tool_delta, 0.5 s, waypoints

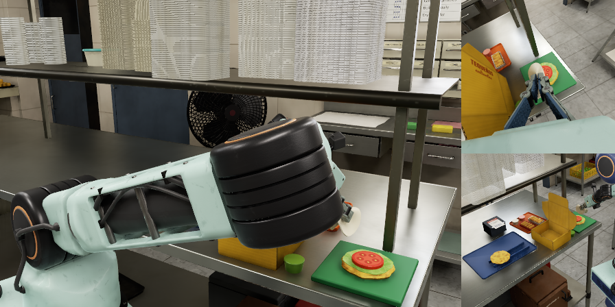R 228 361 822, 54 68 50, 68 0 -74, 4. Base. Camera 532, 0 27 96, 100 1 0

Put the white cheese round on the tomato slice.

R491513577496501503496 B500500500
